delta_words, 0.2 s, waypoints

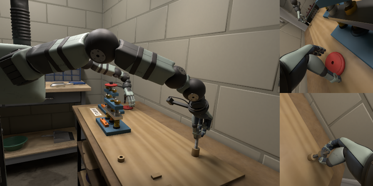R 230 258 590, 0 100 0, 73 0 69, 20, tips 12 21 104, 20 55 106, 5 53 105, -9 35 49. L -68 311 1164, 0 100 1, -47 -1 88, 81, tips 13 13 102, 17 -92 103, 4 -92 104, -11 -93 101. Base. Camera 353, 1 19 98, 100 -6 0

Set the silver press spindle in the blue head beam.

R left 1 up 19 away 1 tipaway 0 close 15t502514496i499492497m500496498r500500499 L right 0t500500500i500500500m500500500r500500500 B500500500
